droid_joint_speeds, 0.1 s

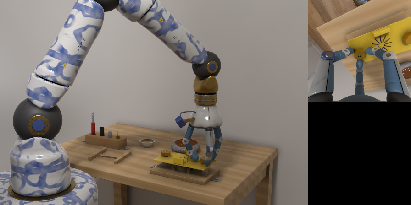R joints 42 23 2 109 0 48 -79, 389 -281 60, 1 0 -100, 78 63 1, 35, tips 0 -26 146, 22 13 146, -22 13 146. Torso joints 481. Base. Camera -644 -755 454, 83 51 -21, 52 -85 -1

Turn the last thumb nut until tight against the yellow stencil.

[0.37, 0.04, 0.45, -0.02, -0.24, 0.02, -1.99, 0.75, 0.000, 0.000, 0.000, 0.000, 0.000, 0.000, 0.000, 0.000, 0.000, 0.000, 0.000, 0.000, 0.00]
